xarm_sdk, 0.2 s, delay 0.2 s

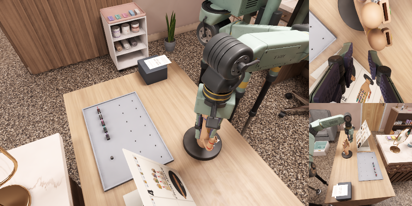R 550 372 187, 1 0 -100, -71 70 -1, 24. Base. Camera 815 594 658, -30 -61 -74, -88 47 -3
arm.set_servo_cartesian([550.3, 371.9, 187.1, -179.6, 0.5, -134.4])
arm.set_gripper_position(172)
base.move(0.0, 0.0, 0.0)

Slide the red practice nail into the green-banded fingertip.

arm.set_servo_cartesian([620.8, 301.8, 169.4, -179.9, 0.2, -162.1])
arm.set_gripper_position(90)
base.move(-0.1, 0.1, 0.0)
